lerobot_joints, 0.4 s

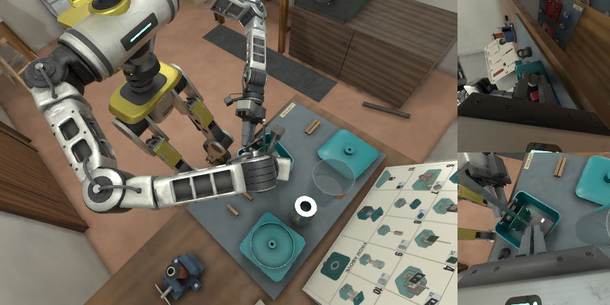R joints 75 25 -78 70 -74 78 109, 502 -39 107, -19 51 -84, 93 36 1, 4. L joints 27 45 -61 113 -112 20 -137, 396 4 50, 36 -86 -37, 20 46 -87, 21. Torso joints 400. Base. Camera 648 -292 707, -37 32 -87, 81 57 -14
{"right_j1.pos": 74.8, "right_j2.pos": 24.7, "right_j3.pos": -77.9, "right_j4.pos": 69.6, "right_j5.pos": -74.0, "right_j6.pos": 78.1, "right_j7.pos": 108.9, "right_grip.pos": 3, "left_j1.pos": 26.7, "left_j2.pos": 44.6, "left_j3.pos": -61.2, "left_j4.pos": 113.1, "left_j5.pos": -111.6, "left_j6.pos": 20.2, "left_j7.pos": -137.3, "left_grip.pos": 19, "t1.pos": 399.6, "forward.pos": 0.0, "left.pos": 0.0, "turn_left.pos": 0.0}

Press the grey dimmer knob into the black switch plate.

{"right_j1.pos": 74.0, "right_j2.pos": 24.1, "right_j3.pos": -78.7, "right_j4.pos": 68.7, "right_j5.pos": -74.8, "right_j6.pos": 77.7, "right_j7.pos": 108.6, "right_grip.pos": 6, "left_j1.pos": 27.1, "left_j2.pos": 44.8, "left_j3.pos": -61.4, "left_j4.pos": 112.9, "left_j5.pos": -110.8, "left_j6.pos": 20.0, "left_j7.pos": -137.9, "left_grip.pos": 28, "t1.pos": 398.8, "forward.pos": 0.1, "left.pos": -0.1, "turn_left.pos": 0.0}
